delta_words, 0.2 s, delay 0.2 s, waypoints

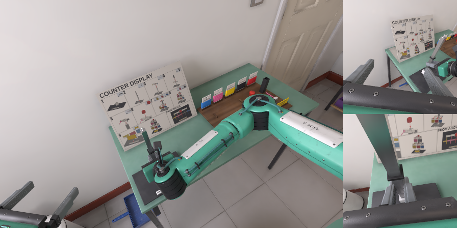R -139 619 344, -39 58 71, 87 -1 49, 16. L -342 415 153, 8 40 91, 99 9 -13, 110. Base. Camera 1515, -8 74 67, 99 11 0

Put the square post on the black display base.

R down 23 close 16 L right 0 tipaway 0 B499500500
